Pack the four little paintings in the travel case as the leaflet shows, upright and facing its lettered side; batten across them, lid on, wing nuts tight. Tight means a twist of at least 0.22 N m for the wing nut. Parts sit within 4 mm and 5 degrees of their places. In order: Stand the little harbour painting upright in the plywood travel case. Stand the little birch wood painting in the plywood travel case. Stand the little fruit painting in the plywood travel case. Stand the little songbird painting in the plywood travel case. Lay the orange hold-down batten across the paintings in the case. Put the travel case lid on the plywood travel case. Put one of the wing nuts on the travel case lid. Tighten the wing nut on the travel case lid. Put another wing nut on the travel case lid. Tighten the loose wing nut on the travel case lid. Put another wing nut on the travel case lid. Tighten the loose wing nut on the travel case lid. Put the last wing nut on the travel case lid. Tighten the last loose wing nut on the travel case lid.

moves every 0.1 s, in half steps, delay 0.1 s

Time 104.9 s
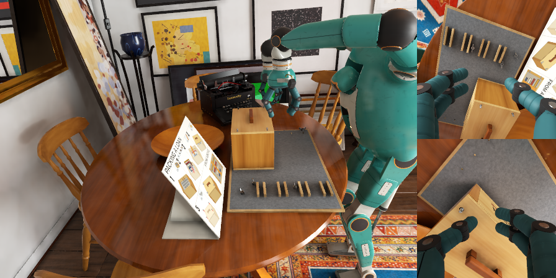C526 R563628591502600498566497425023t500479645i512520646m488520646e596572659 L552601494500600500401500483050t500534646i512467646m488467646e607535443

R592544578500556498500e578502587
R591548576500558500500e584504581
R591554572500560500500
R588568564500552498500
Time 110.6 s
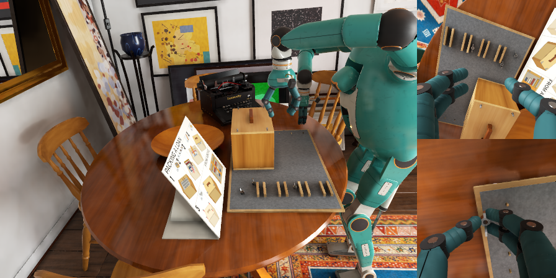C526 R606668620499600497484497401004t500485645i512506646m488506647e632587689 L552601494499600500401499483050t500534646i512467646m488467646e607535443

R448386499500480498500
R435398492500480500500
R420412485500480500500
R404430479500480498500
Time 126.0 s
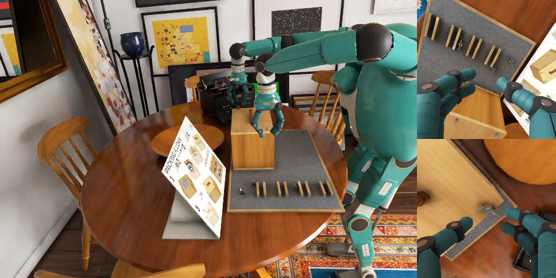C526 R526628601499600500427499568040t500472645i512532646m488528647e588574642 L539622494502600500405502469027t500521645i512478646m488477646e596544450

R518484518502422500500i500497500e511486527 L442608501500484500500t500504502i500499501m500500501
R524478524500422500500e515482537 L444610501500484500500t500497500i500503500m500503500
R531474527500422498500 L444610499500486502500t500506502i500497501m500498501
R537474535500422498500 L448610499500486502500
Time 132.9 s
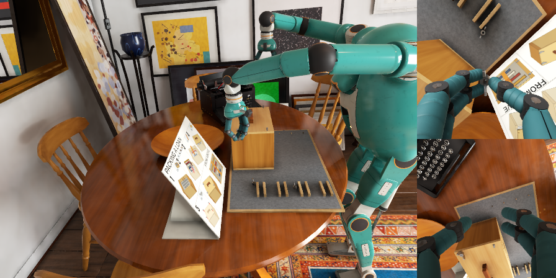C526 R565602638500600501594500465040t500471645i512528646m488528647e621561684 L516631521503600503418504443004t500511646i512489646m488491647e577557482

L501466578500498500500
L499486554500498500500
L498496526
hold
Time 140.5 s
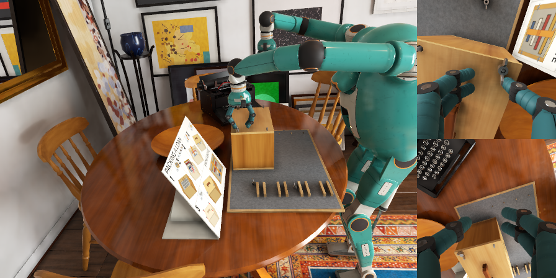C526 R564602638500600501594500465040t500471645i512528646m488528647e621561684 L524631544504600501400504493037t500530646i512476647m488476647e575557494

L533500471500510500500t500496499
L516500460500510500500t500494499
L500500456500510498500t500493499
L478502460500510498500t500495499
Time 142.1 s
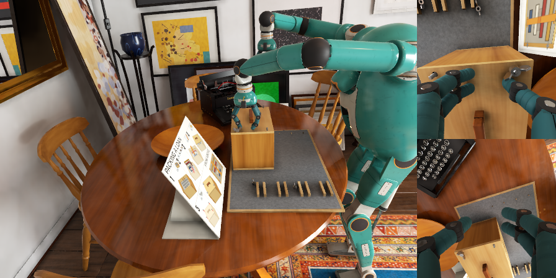C526 R565602638500600501594500465040t500471645i512528646m488528647e621561684 L528632539503600500403503525037t500530647i512476647m488476647e576555488

L484502457500510500500t500494498
R500500500 L469502467500510500500t500496499
L458502482500510500500
L458502506500510500500
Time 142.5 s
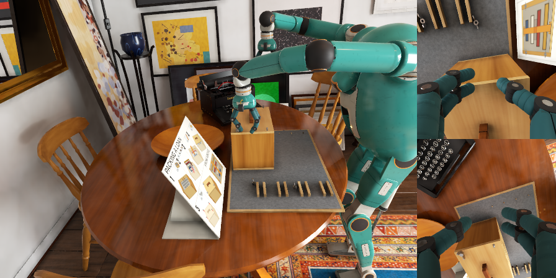C526 R565602638500600501594500465040t500471645i512528646m488528647e621561684 L525632532504600500405504532029t500522644i512476647m488476647e577555483

L466502523498508500500
L483502536498506500500t500504501
L498500538500502502500t500505501
L494500521503500506500t500506501
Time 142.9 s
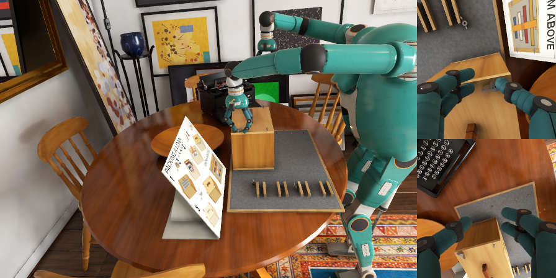C526 R565602638500600501594500465040t500471645i512528646m488528647e621561684 L519632536504600499407504537028t500521644i512476647m488476647e575559491

L484500501505500508500t500505501
L485500491
Lt500500501
Lt500499500
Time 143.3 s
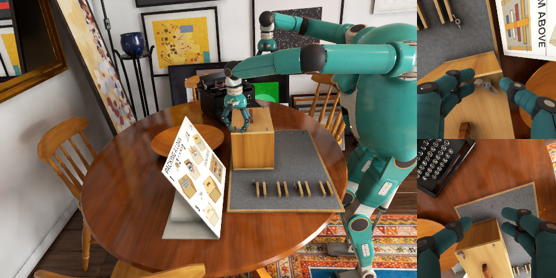C526 R565602638500600501594500465040t500471645i512528646m488528647e621561684 L517632537500600501407500537034t500527645i512476647m488476647e575559492

hold
L500500500500502500500t500495500i500505500m500505500
L500500498500508500500t500495500i500506500m500506500
L498502500498514500500t500495500m500506500
L498502500498512500500t500494500i500505500m500505500
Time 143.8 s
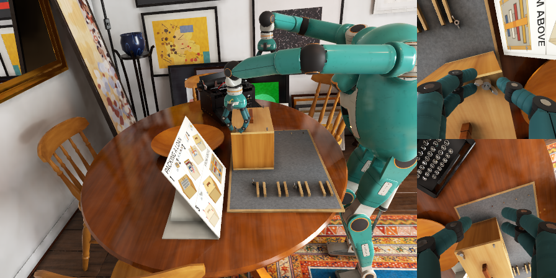C526 R565602638500600501594500465040t500471645i512528646m488528647e621561684 L517632537500600501409500541025t500522646i512480647m488480647e575559492

L500500502500508500500t500492498i500507498m500507498
L500498500500512500500t500497500i500502500m500502500
L500500502500520500500
L498500502500530500500m500499500
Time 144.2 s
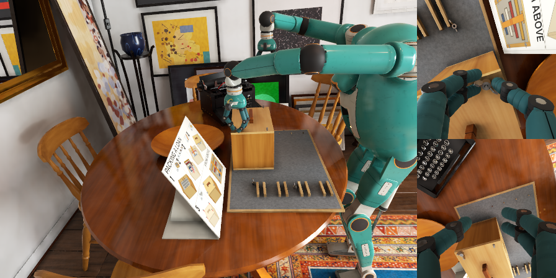C526 R565602638500600501594500465040t500471645i512528646m488528647e621561684 L517632537500600500413500549014t500516645i512485646m488485647e575560492

L498500502500538500500i500499500
L498500502500546502500
L498500502500550502500
L498500502500550500500
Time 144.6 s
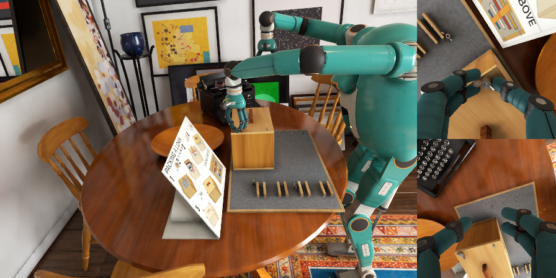C526 R565602638500600501594500465040t500471645i512528646m488528647e621561684 L516632538500600500432499573016t500517646i512484647m488484647e575561492

L498500502500550500500
L498500502500550500500
L498500502500550500500
L498500502500552500500
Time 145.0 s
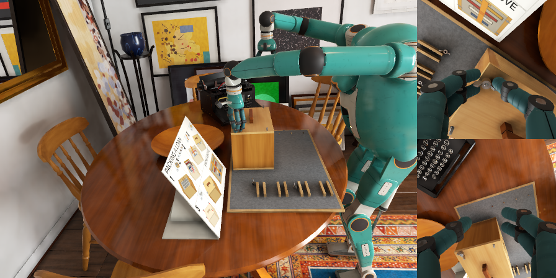C526 R565602638500600501594500465040t500471645i512528646m488528647e621561684 L516632538500600501463499593016t500517646i512484647m488484647e575562493

L500500502500552500500
L500500502500550500500
L500500502500550500500
L500500502500552500500
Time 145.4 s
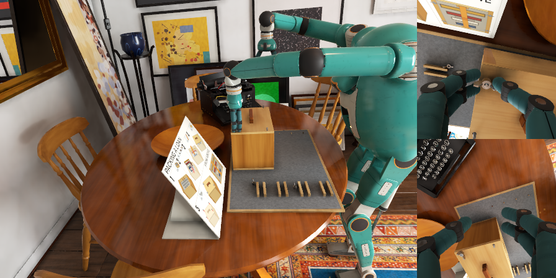C526 R565602638500600501594500465040t500471645i512528646m488528647e621561684 L516632539500600501500499600016t500517646i512484647m488484647e575563493

L500500502498552500500
L500500502498552500500
L500500502500550500500m500499500
L500500502500552500500
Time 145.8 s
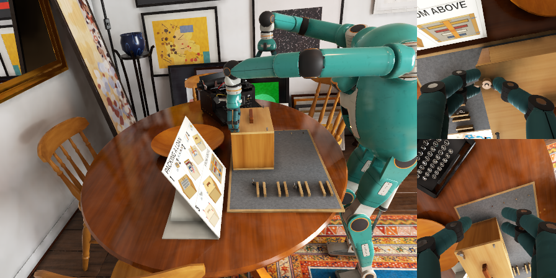C526 R565602638500600501594500465040t500471645i512528646m488528647e621561684 L516632539500600500537500593016t500517646i512484647m488484646e575563493

L502500502500550500500t500500499
L502500502500538500500
L500500500500526500500
L500500500500520500500
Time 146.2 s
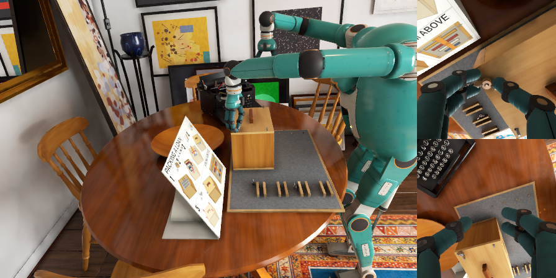C526 R565602638500600501594500465040t500471645i512528646m488528647e621561684 L516632540500600500563500577016t500518645i512484647m488484646e575564493

L502500500500518500500m500499501
L502500500500518500500t500498499i500502499m500501500
L502500500500518500500t500494498i500506498m500505498
L502500500500520500500t500490496i500508497m500508497
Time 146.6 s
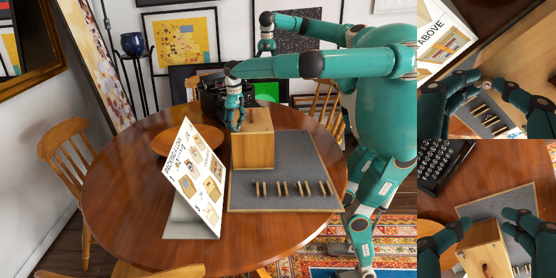C526 R565602638500600501594500465040t500471645i512528646m488528647e621561684 L516632540500600500572500569016t500518645i512485646m488485646e575564493

L502500500500520500500
L500500500500498500500t500492497i500503499m500507498
hold
hold
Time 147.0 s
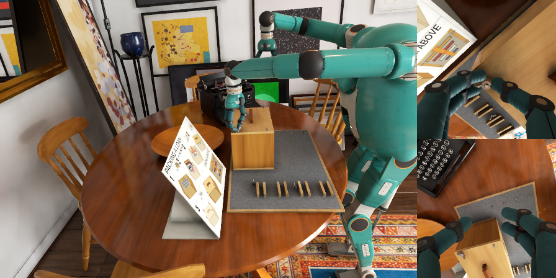C526 R565602638500600501594500465040t500471645i512528646m488528647e621561684 L517632540500600500575500566010t500515644i512492644m488485646e575564493

hold
hold
L500498498500488500500t500493498
L500492498500478500500t500496499i500498501m500504499
L500468498t500502501i500493502m500499500
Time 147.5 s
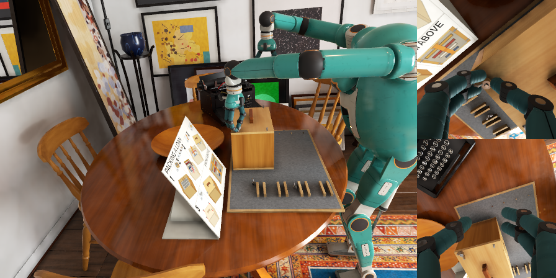C526 R565602638500600501594500465040t500471645i512528646m488528647e621561684 L516632540500600500570500571007t500513644i512491644m488486646e575564493

L501448494500504500500t500508502i500489503m500494501
L513476467500524502500m500492501
L526526437498536502500t500506501i500494501m500494501
L533562421498532500500m500497500
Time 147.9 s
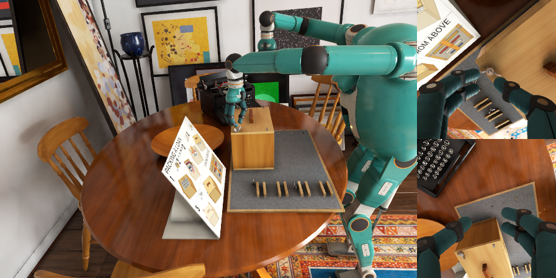C526 R565602638500600501594500465040t500471645i512528646m488528647e621561684 L518627535499600500576501565021t500519645i512482647m488482647e575560489

L533572421500526500500
L531580425500524500500
L530584429500524502500
L526588439498524502500
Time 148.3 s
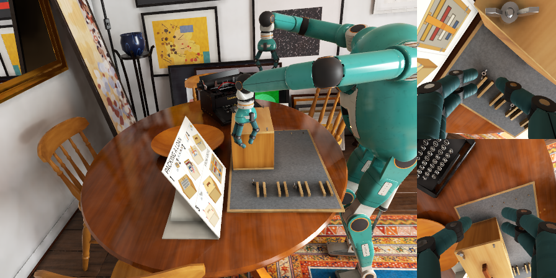C526 R565602638500600501594500465040t500471645i512528646m488528647e621561684 L525643518498600499587502549024t500521646i512480647m488480646e579565471

L522588452498522502500
L515586466500514500500
L510578477
L505566487e500530504
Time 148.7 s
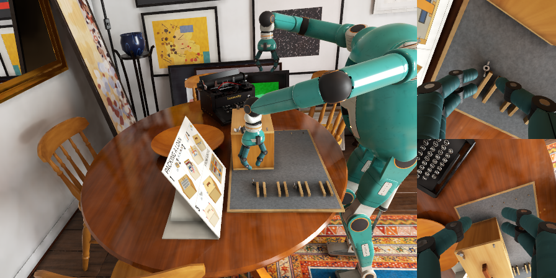C526 R565602638500600501594500465040t500471645i512528646m488528647e621561684 L529661509497600499593503537024t500521646i512480647m488480646e582574463

L501552494
L500528500
hold
hold
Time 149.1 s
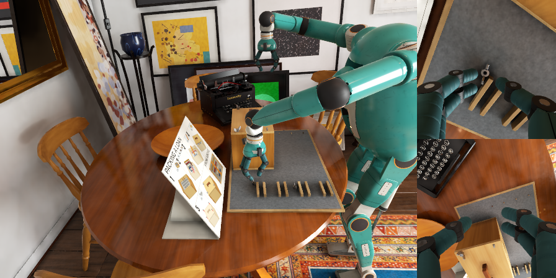C526 R565602638500600501594500465040t500471645i512528646m488528647e621561684 L530671508497600499593503537024t500521646i512480647m488480646e582579464

hold
hold
L498518500500502500500
L496534500500504502500
L498540500
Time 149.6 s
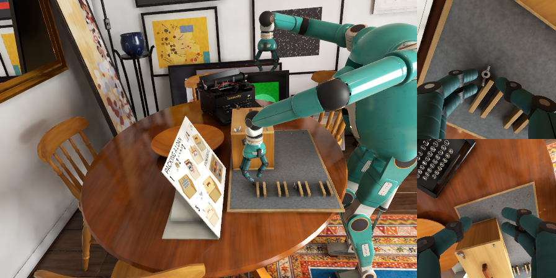C526 R565602638500600501594500465040t500471645i512528646m488528647e621561684 L529673508496600499593504537024t500521646i512480647m488480646e582580465

L498530500500502500500
L500518500
hold
hold
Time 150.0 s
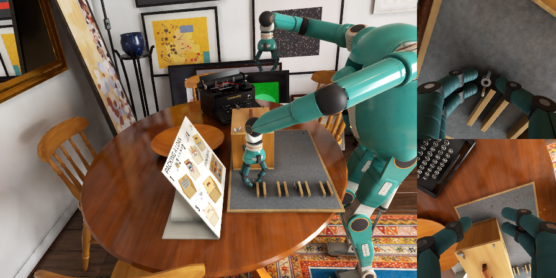C526 R565602638500600501594500465040t500471645i512528646m488528647e621561684 L529678508496600500593504535024t500521645i512480647m488480646e582584466

hold
Lt500495500i500505500m500505500
hold
Li500505500
Lt500495500i500505500m500505500
Lt500495500i500505500m500505500
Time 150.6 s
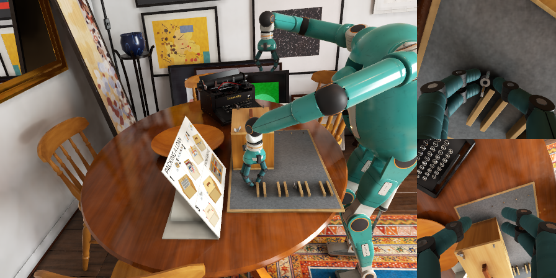C526 R565602638500600501594500465040t500471645i512528646m488528647e621561684 L529678508496600500593504535016t500517645i512484647m488484646e582584466

Lt500495500i500505500m500505500
Lt500495500i500505500m500505500
Lt500499500i500505500m500501500
Li500506500
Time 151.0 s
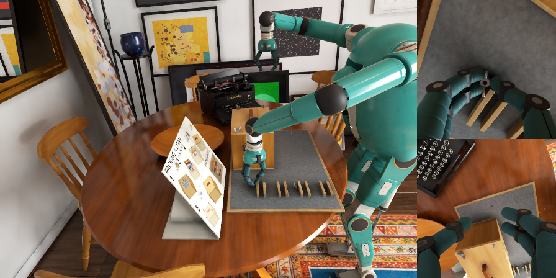C526 R565602638500600501594500465040t500471645i512528646m488528647e621561684 L529678508496600500593504535007t500513646i512490647m488488647e582584466

Lt500497499i500502499m500503499
Lt500493497i500503498m500506498
Lt500489496i500504497m500509497
Lt500490496i500505497m500508497
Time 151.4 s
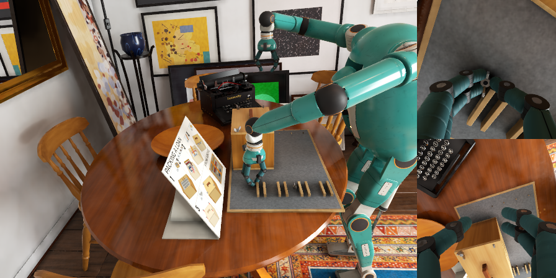C526 R565602638500600501594500465040t500471645i512528646m488528647e621561684 L529678508496600500593504535005t500513646i512492647m488489647e582584466

Lt500494498i500503499m500506498
Li500503499
hold
hold
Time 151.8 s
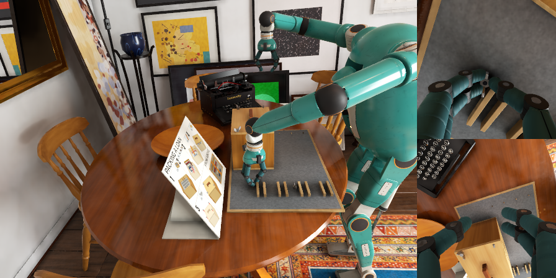C526 R565602638500600501594500465040t500471645i512528646m488528647e621561684 L529678508496600499593504535004t500511645i512491647m488489647e582584466

L500474500500488500500
L498448500498472500500
L496432500498448502500
L500434500500430500500
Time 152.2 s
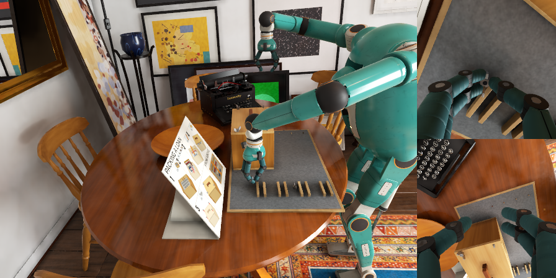C526 R565602638500600501594500465040t500471645i512528646m488528647e621561684 L529673508496600499590504544004t500512646i512492647m488489647e582581465

L500436502500422500500
L500440504500420500500t500492497i500505498m500507497
L503444508500418500500m500508497
L505446512500418500500i500506498
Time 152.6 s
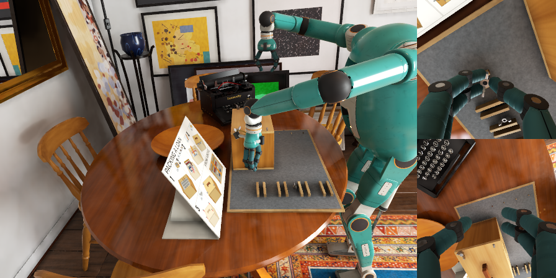C526 R565602638500600501594500465040t500471645i512528646m488528647e621561684 L529659508497600496553505584004t500511645i512492647m488489647e582573463

L510448517500420498500e497466506
L512448521500420498500e497464508
L517450529500420500500i500505498
L519450534500420500500
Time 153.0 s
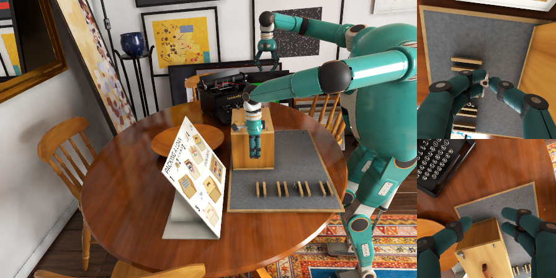C526 R565603638500600501594500465040t500471645i512528646m488528647e621561684 L531648511500600496496505600004t500511646i512492647m488489647e582566464

L524450540500420498500
L526448546500418498500
L531446555500418500500
L536444561500420500500
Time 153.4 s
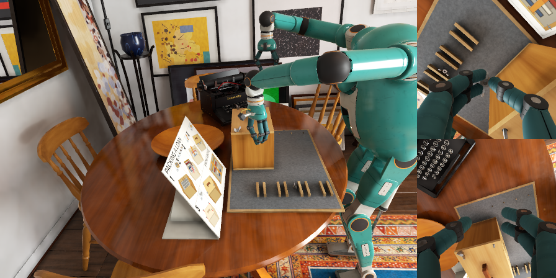C526 R565602638500600501594500465040t500471645i512528646m488528647e621561684 L536636520503600496441505580004t500511646i512492647m488489647e581560467

L538448561502420498500e498462526
L533456555502420498500
L526468544502420500500
L521482532500424498500
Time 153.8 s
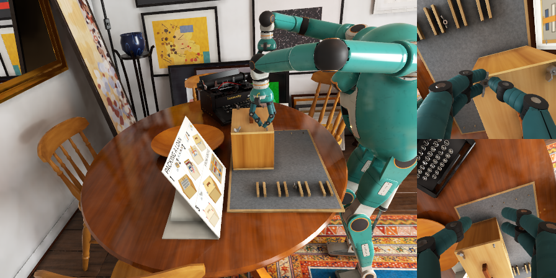C526 R565602638500600501594500465040t500471645i512528646m488528647e621561684 L544625533504600499406504533004t500511646i512492647m488489647e581552471

L512490519500440498500
L507500511500458500500
L503504506502478500500t500493497i500504498
Lt500494498i500503499m500506498
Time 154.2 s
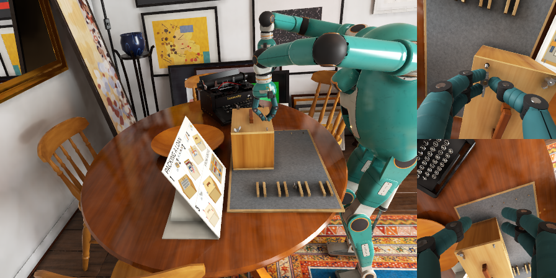C526 R565602638500600501594500465040t500471645i512528646m488528647e621561684 L547623538505600501401505489004t500511646i512492647m488489647e581550473

hold
hold
Lt500494497
hold
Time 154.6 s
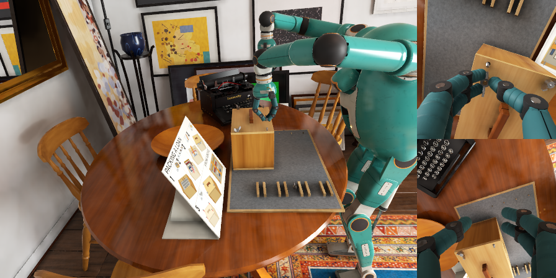C526 R565602638500600501594500465040t500471645i512528646m488528647e621561684 L547623538505600502401505486004t500512646i512492647m488489647e581550473

hold
L501512490498500502500
L500526482
L501526484500500502500
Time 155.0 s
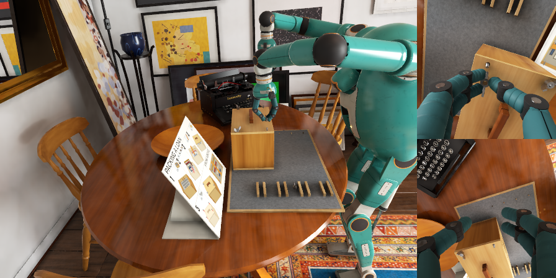C526 R565602638500600501594500465040t500471645i512528646m488528647e621561684 L547624537504600502401505486004t500511645i512492647m488489647e581550473

L501520492
L502514498
L500514500
L500514500
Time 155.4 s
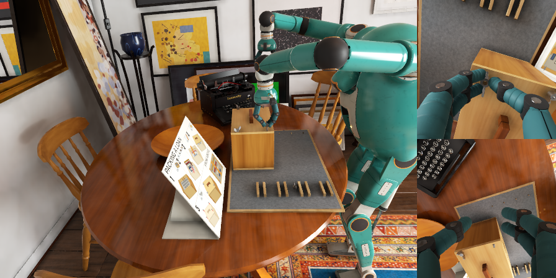C526 R565602638500600501594500465040t500471645i512528646m488528647e621561684 L547629535503600502401504486004t500511645i512492647m488489647e581552471

L500514500
L500508500
hold
L500500500
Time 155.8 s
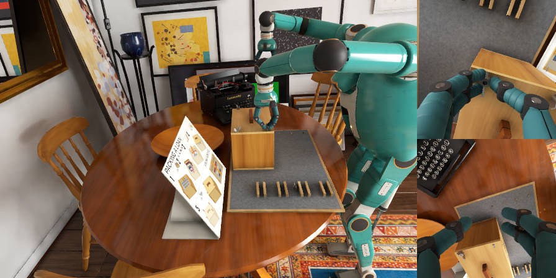C526 R565602638500600501594500465040t500471645i512528646m488528647e621561684 L547631535504600502401504486004t500511645i512492647m488489647e581554471

hold
Lt500496499i500503499m500505498
Lt500499499i500501499m500502499
Lt500501500i500499500m500499500
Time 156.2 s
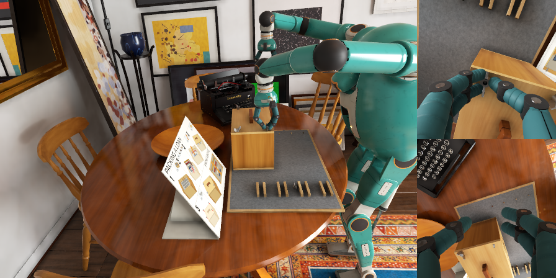C526 R565602638500600501594500465040t500471645i512528646m488528647e621561684 L547631535503600502401504486005t500512646i512492647m488489647e581554471

Lt500502500i500498500m500498500
Lt500503500i500496500m500496500
Lt500504500i500495500m500495500
Lt500511500i500486500m500489500
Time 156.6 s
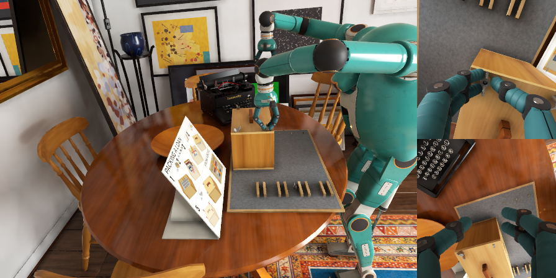C526 R565602638500600501594500465040t500471645i512528646m488528647e621561684 L547631535503600502401504486010t500515646i512489647m488486647e581554471

hold
hold
hold
hold
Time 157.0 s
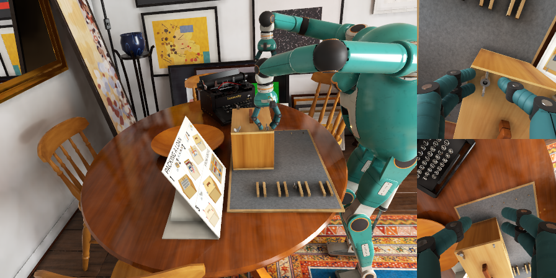C526 R565602638500600501594500465040t500471645i512528646m488528647e621561684 L547631535503600502401504486031t500524646i512477647m488477647e581554471

hold
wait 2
L507500511498500500500
L514500521
L519500526
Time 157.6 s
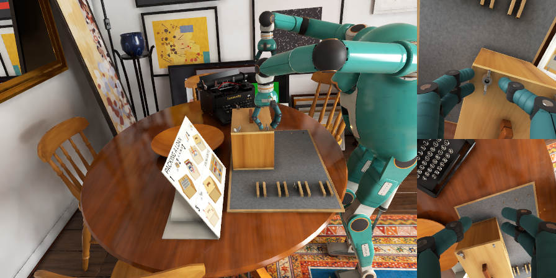C526 R565602638500600501594500465040t500471645i512528646m488528647e621561684 L548631537503600501401504486032t500525646i512476647m488476647e581553472

L520498524
L534498517500506500500
L545498504500510500500e505486493
L543500488500512498500e510486479
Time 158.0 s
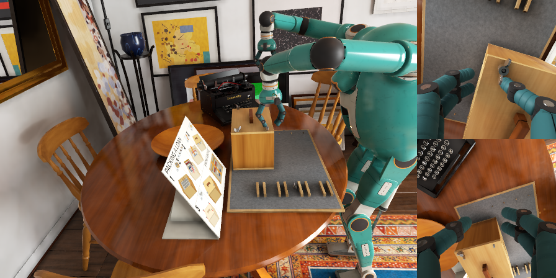C526 R565602638500600501594500465040t500471645i512528646m488528647e621561684 L553631541503600501401503489035t500528646i512476647m488476647e580553474

L533500471500514498500t500496499
L514502458500514500500
L494500454500512500500t500496499
L474500462500512500500t500497499
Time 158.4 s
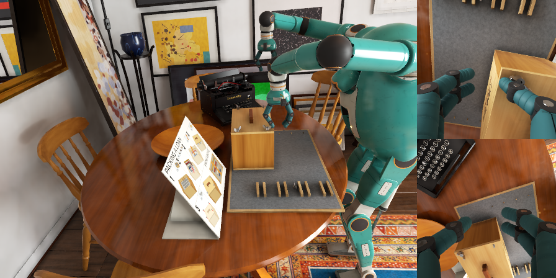C526 R565602638500600501594500465040t500471645i512528646m488528647e621561684 L559631535503600501400503499032t500525645i512476647m488476647e582551469

L462502475500512500500
L457502496500512500500t500501501
L461502516500512500500t500504501
L477502530500512500500t500505502
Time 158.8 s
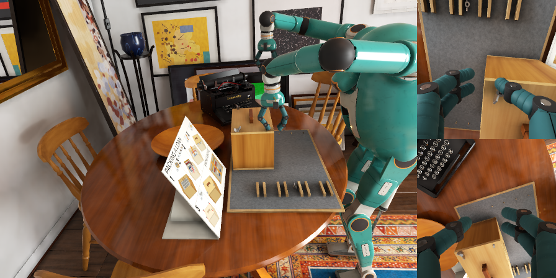C526 R565602638500600501594500465040t500471645i512528646m488528647e621561684 L552631531503600500400503508027t500520644i512476647m488476647e583552466

L492500539500514500500t500507502
L514500539500514500500t500506502
L531500531500514500500t500505501
L539500512500514500500
